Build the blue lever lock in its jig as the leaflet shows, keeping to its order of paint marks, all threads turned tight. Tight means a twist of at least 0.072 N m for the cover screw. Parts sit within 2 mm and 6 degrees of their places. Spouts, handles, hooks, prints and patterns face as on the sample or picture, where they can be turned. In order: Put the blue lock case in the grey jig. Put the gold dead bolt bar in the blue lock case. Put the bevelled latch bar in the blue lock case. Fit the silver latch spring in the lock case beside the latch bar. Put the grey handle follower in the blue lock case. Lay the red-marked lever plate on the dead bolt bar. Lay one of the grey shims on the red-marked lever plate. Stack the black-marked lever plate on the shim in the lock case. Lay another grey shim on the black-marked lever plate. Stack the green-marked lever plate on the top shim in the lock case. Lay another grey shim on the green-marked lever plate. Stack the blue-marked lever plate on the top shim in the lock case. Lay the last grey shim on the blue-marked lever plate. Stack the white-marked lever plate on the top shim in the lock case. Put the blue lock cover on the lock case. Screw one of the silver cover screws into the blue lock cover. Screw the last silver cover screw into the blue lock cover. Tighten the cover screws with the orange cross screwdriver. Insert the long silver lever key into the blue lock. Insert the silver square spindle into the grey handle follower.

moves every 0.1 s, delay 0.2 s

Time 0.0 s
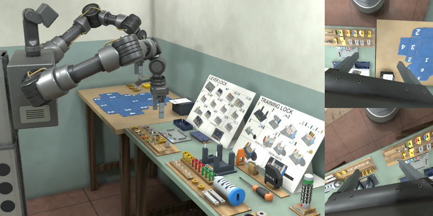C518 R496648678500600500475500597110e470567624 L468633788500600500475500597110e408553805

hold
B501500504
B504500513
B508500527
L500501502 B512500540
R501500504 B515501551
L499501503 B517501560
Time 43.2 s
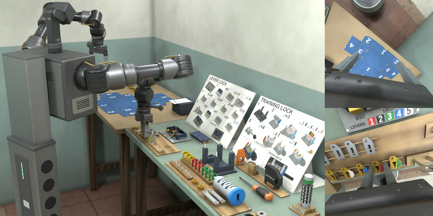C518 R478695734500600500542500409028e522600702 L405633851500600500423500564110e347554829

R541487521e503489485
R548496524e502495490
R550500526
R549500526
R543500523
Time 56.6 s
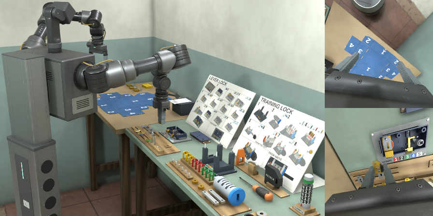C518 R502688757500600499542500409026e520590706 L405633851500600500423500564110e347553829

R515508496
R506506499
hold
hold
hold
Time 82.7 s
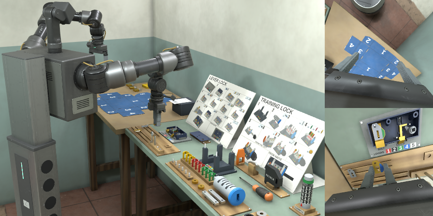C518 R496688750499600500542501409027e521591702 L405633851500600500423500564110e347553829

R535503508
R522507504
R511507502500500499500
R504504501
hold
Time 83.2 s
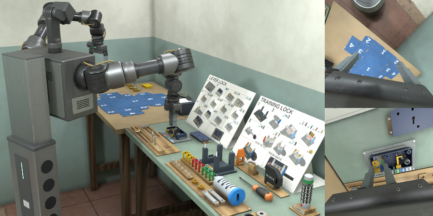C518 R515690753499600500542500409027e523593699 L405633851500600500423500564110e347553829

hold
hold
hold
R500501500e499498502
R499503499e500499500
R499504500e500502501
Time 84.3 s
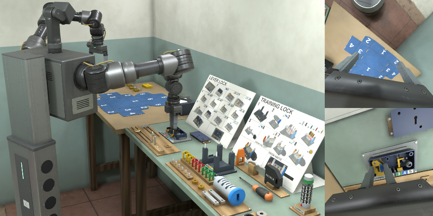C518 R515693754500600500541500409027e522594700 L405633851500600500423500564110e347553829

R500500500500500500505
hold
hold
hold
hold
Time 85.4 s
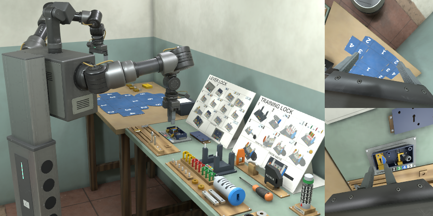C518 R510686756500600500541500409028e522590701 L405633851500600500423500564110e347553829

R450501524e481500538
R451501523e480500536
R456502520
R463504517
R475507512
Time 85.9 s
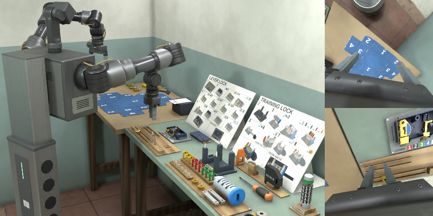C518 R485685768500600500541500409028e513590718 L405633851500600500423500564110e347553829

R487509506
R495507502
hold
hold
hold
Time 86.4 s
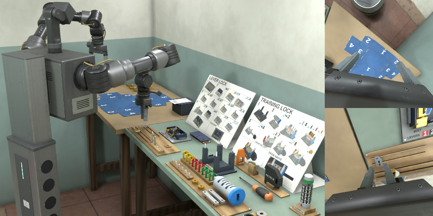C518 R476689772500600500541500409028e507593727 L405633851500600500423500564110e347553829

R500506500
R500514500
R500519500
R500519500
R500515500
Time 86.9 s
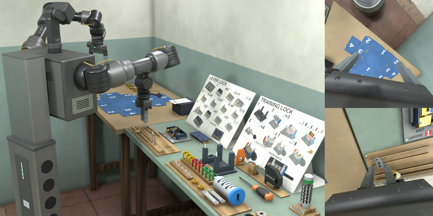C518 R476692772500600500541500409028e507595728 L405633851500600500423500564110e347553829

R500511499500501500500
R500505499
R500503500500500500500
R500501500
R500501500500500500485
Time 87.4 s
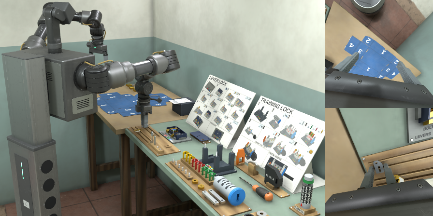C518 R476698772500600500541500409028e507600729 L405633851500600500423500564110e347553829

hold
hold
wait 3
R500494499
R500483499
R509475496
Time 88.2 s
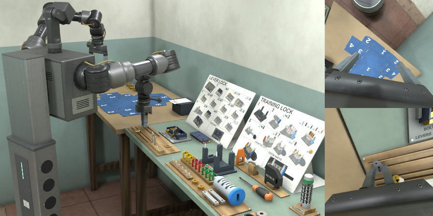C518 R476698772500600500541500409022e507600729 L405633851500600500423500564110e347553829

R523474490e512478480
R537481483e518481470
R546491478
R551499476500499500500
R552500476
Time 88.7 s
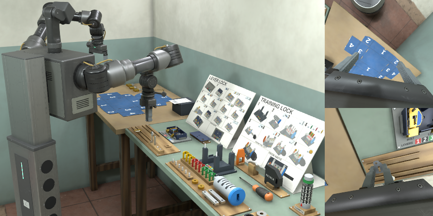C518 R484688768500600500541500409022e512592721 L404633851500600500423500564110e347553829

R548500478
R543501480
R533503485
R520507491
R510508495
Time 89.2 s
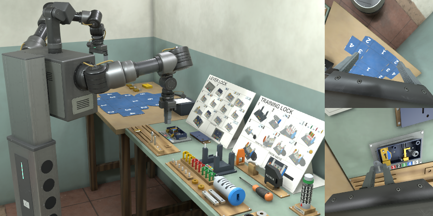C518 R509688757500600500541500409022e521591703 L405633851500600500423500564110e347553829

Re500499500
hold
hold
hold
hold
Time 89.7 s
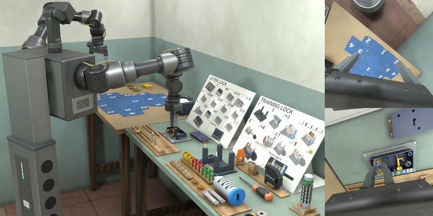C518 R515690754500600500541500409022e522592700 L405633851500600500423500564110e347553829

R500502500
R500504500500499500500
R500504500
R500504500
R500504500
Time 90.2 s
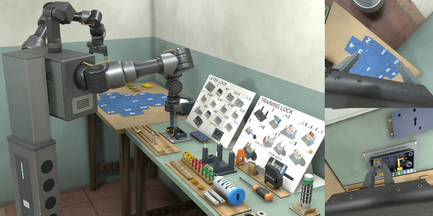C518 R515691754500600500542500409022e522593701 L405633851500600500423500564110e347553829

R500504500
hold
R499501500500500500510
R499500500500500500506
R500500500
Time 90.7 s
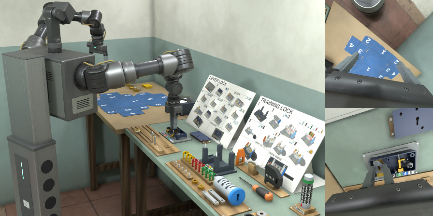C518 R515693754500600500542500409022e522594701 L405633851500600500423500564110e347553829

hold
hold
hold
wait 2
R499490500
R497481500500500500508
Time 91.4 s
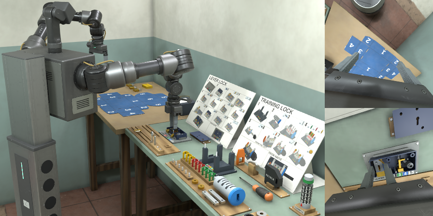C518 R515693754500600500542500409028e522594701 L405633851500600500423500564110e347553829

R484478500
R468483500
R456491501
R452497502
R450501501
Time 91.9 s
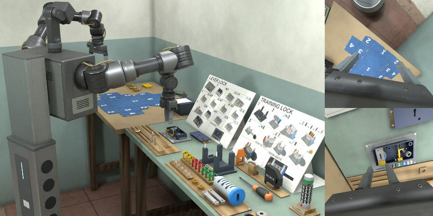C518 R506685754500600500542500409036e522590701 L405633851500600500423500564110e347553829

R450501501e489497524
R450501501
R452501501
R457502501
R465504500
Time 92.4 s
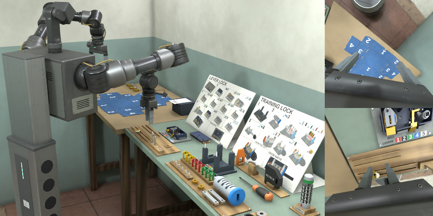C518 R481685755500600500542500409036e516589712 L405633851500600500423500564110e347553829

R478507500
R488509499
R496506500
hold
R500500500
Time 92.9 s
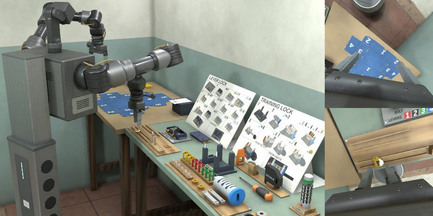C518 R467688755500600500542500409036e511591722 L405633851500600500423500564110e347553829

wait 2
R500507500
R500514500
R500518499
R500518500
R500515500
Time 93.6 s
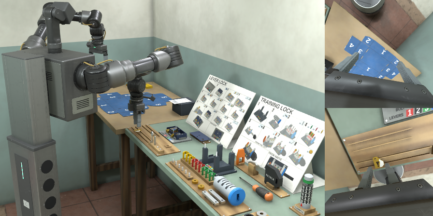C518 R467691755500600500542500409036e511594723 L405633851500600500423500564110e347553829

R500511500
hold
R500502500
R500501500
R500501500500500500486
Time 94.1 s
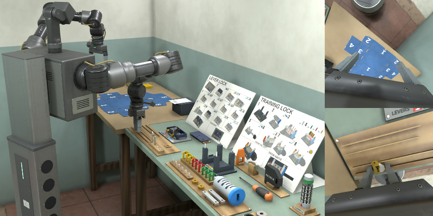C518 R467698755500600500542500409036e511600724 L405633851500600500423500564110e347553829

hold
hold
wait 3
R500495499
R500485499e499485499
R507477500
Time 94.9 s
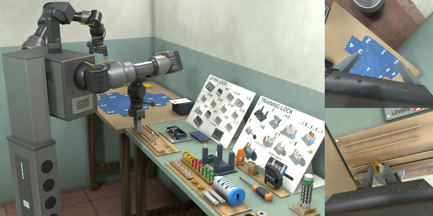C518 R467698755500600500542500409031e511600724 L405633851500600500423500564110e347553829

R520474500
R534479498
R545490498
R551498497
R552500498
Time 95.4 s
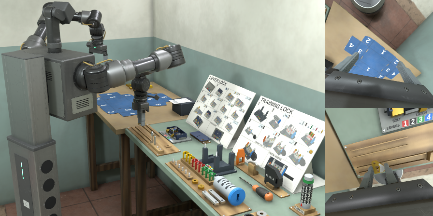C518 R475688755500600500542500409031e514591717 L404633851500600500423500564110e347553829

R552500498
R551500498e508497479
R547500498
R541501499
R531504498
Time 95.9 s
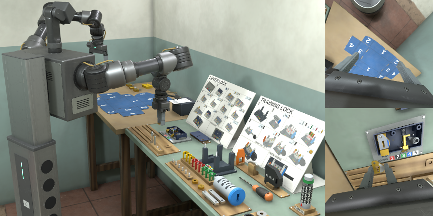C518 R501688754499600500542500409031e521591703 L405633851500600500423500564110e347553829

R518507499
R508507499
hold
hold
hold
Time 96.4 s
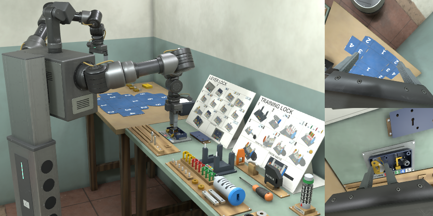C518 R515690753500600500542500409031e522592700 L405633851500600500423500564110e347553829

R500501500
R500502500
R500504500
R500504500
R500504500
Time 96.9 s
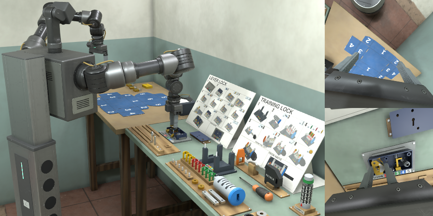C518 R515691753500600500542500409031e523593700 L405633851500600500423500564110e347553829

R500504500
R500504500
hold
R500500500500500500510
R500499500500500500505
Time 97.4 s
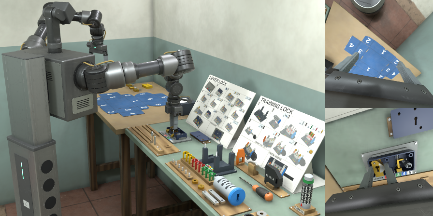C518 R515693753500600500542500409031e523594700 L405633851500600500423500564110e347553829

hold
hold
hold
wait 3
R500489499500499500500
R503478498500496500529
